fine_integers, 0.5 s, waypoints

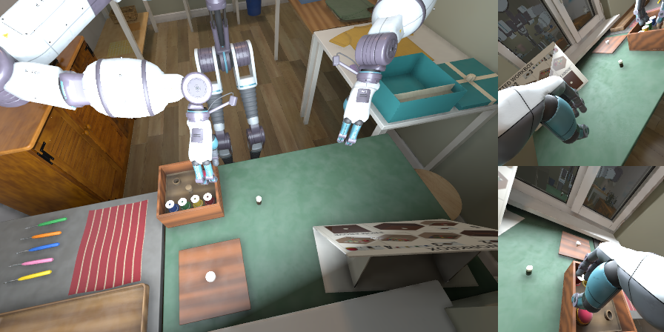R 520 -116 150, 3 4 -100, 94 -35 1, 41, tips 22 28 153, 34 89 154, 9 90 155. L 486 339 164, 0 0 -100, -91 42 0, 28, tips 21 -34 153, 34 -82 155, 9 -82 155. Base. Camera 939 -33 745, -56 5 -83, 18 98 -7
52036,-11649,14996,-25627,-17860,-733,4109,2174,2810,15294,3366,8918,15424,878,9001,15468,48639,33864,16364,-16951,26408,49,2765,2077,-3407,15340,3393,-8218,15496,902,-8206,15478,0,0,0

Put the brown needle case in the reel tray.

54917,-7979,15081,-22182,-22356,-1601,3727,2171,3141,15235,3366,8745,15425,877,8724,15426,48641,33830,16395,-16948,26406,45,2790,2090,-3422,15344,3394,-8237,15499,902,-8211,15475,2,-4,0
